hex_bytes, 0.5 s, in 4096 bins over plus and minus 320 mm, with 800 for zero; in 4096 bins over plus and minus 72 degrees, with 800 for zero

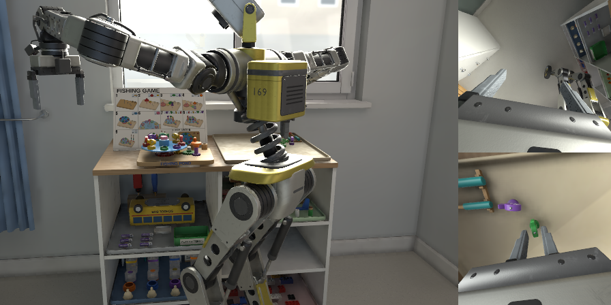R 256 374 1826, 1 100 0, 28 0 -96, 27. L -444 137 1066, 0 100 0, 63 0 78, 110. Base. Camera 1197, 0 24 97, 100 -1 0

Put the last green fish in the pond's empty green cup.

7FA80289A800800810C1D800800800800800800000800800800
